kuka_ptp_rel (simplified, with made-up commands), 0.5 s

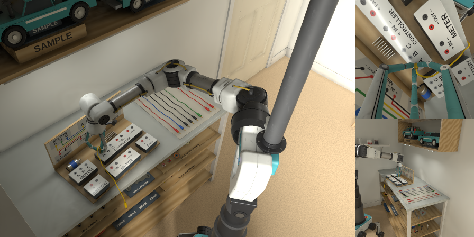R joints 75 38 -89 86 78 -81 -34, 645 -216 868, 0 0 -100, 12 99 0, 10, tips 0 -8 198, 11 9 199, -11 5 198. Torso joints 416. Base. Camera 180 654 2107, 9 -67 -73, -98 -17 4

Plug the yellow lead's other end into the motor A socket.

PTP_REL {A1 1.31, A2 6.69, A3 1.56, A4 15.12, A5 -2.49, A6 -5.68, A7 23.94}
GRIP(35.2)
SET_thumb({thumb_x 0.0, thumb_y -13.5, thumb_z 2.0})
SET_index({index_x 10.5, index_y 4.4, index_z 1.2})
SET_middle({middle_x -11.9, middle_y 7.5, middle_z 1.5})
